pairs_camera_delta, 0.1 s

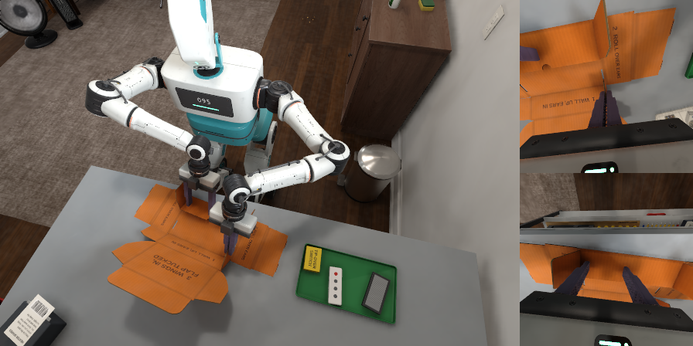R -216 122 979, -13 77 63, 91 34 -23, 80. L -96 242 854, -14 78 61, 92 34 -22, 3. Base. Camera 934, -3 -49 -87

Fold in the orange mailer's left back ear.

R: position x=+0 y=+5 z=+12 rotation rx=+1.0 ry=+0.3 rz=+0.3 grip=+1 | L: position x=+10 y=-9 z=+34 rotation rx=+0.5 ry=+0.6 rz=+0.8 grip=+2 | base forward=+0 left=+0 turn_left=+0.0
